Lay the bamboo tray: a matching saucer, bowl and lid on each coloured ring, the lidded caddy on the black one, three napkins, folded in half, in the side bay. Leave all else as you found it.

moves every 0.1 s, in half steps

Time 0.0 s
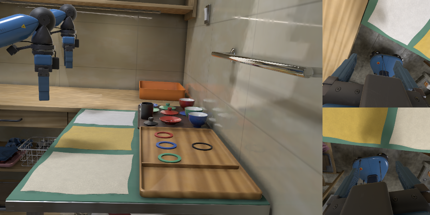C512 R412544488500600500536500407094e344507451 L397531598500600500536500407094e329495563

hold
B501500500
B503500498
R500500500 B507501496
B511501495
B514501493
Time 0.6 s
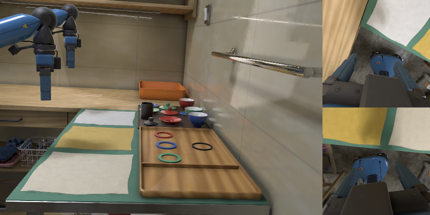C512 R414544488500600500535500406094e346507452 L401531598500600500535500406094e333495564

B516501491
B519502490
B523502488
B525502487
B527502486
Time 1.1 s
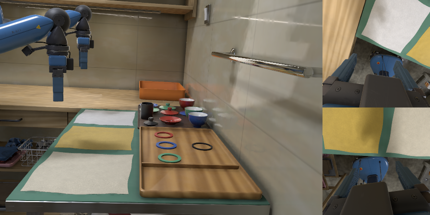C512 R424544488500600500531500405094e355507454 L416531598500600500531500405094e346495567

B529502484
B532502483
B533502483
B534502482
B534502482
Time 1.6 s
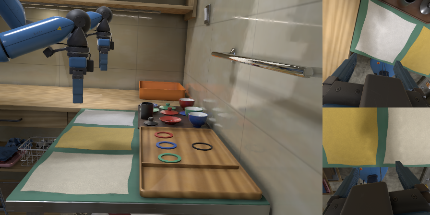C512 R441544486500600500525500403094e369507457 L440531596500600500525500403094e368495570

B535503482
B536503481
B536502481
B535502482
B534503482
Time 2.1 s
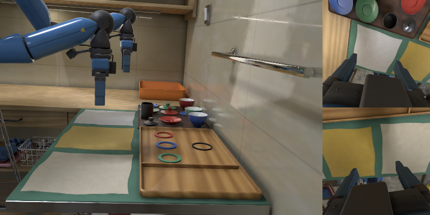C512 R459544483500600500518500402094e385507459 L465531593500600500518500402094e392495572

B533503482
B531502483
B530502484
B528502485
B526502487
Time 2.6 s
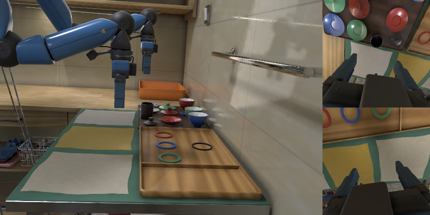C512 R474544479500600500511500401094e399507460 L488531589500600500512500401094e413495572

B523502488
B521501489
B518501490
B514501492
B511501494
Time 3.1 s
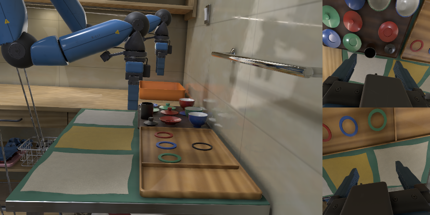C512 R484544476500600500507500400094e408507460 L502531585500600500508500400094e427495572

B508501496
B505501498
hold
hold
hold
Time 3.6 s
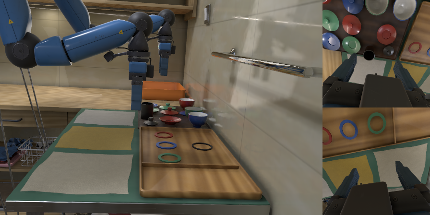C512 R486544475500600500507500400094e410507460 L505531585500600500507500400094e429495572

hold
hold
hold
R500492493502496496500 L503500498
R501482483506490490500 L505498497501500497500
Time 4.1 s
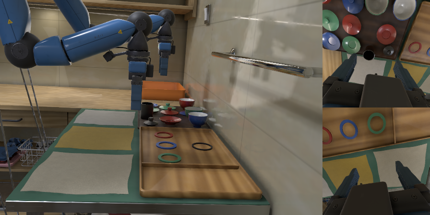C512 R486544475501600501508501400094e410507460 L505531584500600500507500400094e430495572

R501472474509486483500 L507494496
R499468468509484480500 L509494495500500496500
R498466466511482479500 L511494496500500496500
R500464465511482479500 L513494495500500496500
R501464467511482479500 L516494493500500493500
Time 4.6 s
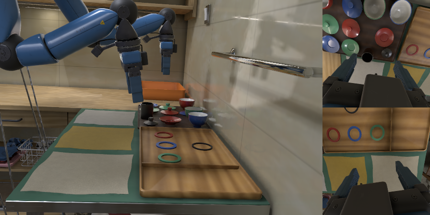C512 R486535466518598512524507403094e402508456 L508530583504600500507500400094e430494571

R501464467511482479500 L518494491500500493500
R501464467511482479500 L520492490500500493500
R501464467509482480500 L523490491502500492500
R501464467509482480500 L524490490501498490500
R499464468511482479500 L525490487501498490500
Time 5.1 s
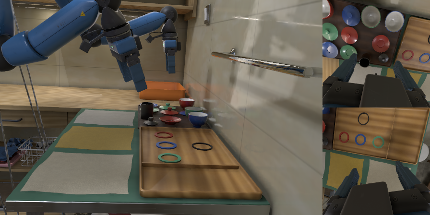C512 R486525457533591526543510410094e397509454 L514528580511599501508500400094e432494570

R498462466511482479500 L525490487501500490500
R498462466511482479500 L523490488499500491500
R499462468511482479500 L523492491500500493500
R499462468511482479500 L521492492500500493500
R499462468511482479500 L518492491500500493500
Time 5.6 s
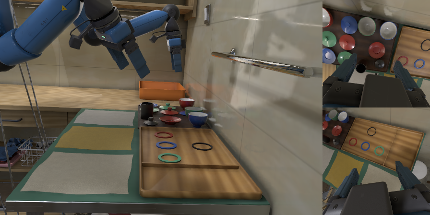C512 R486514448545579543560509421094e397509452 L521525577519598501508500400094e434492569

R499464468512482481500 L516492493500500493500
R499462468512482481500 L515494494501500495500
R497462467511482479500 L513494495501500495500
R497462467509482480500 L510496497500500496500
R496464470509484480500 L507496496
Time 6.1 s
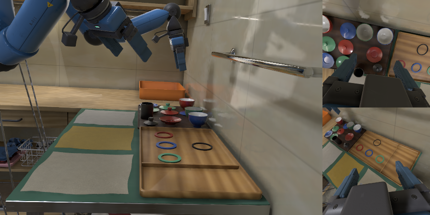C512 R485503439549564559574504433094e402508445 L524524576524597502508500400094e435492568

R497472476508488486500 L505498497501500497500
R498482485506490490500 L503498498
R499492494
hold
L500500500
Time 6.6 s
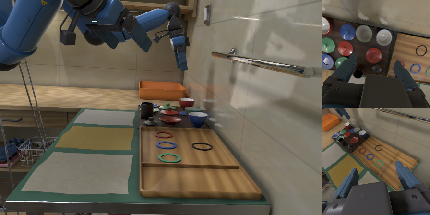C512 R485499435550557565579500439094e404507442 L525523575526597502508500400094e435492568

R500498500
R500500500 L500500500
R500506500e500506500 L500506500e498506501
R500516500e500518500 L500516500e498518501
R500528500e500530500 L498528501e500530500
